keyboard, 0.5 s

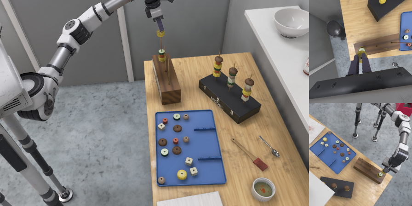R -8 752 1162, 23 97 4, 16 0 -99, 10. Base. Camera 1044, -4 74 67, 100 5 0

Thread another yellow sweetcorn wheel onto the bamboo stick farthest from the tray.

> d3 f16 k2 j11
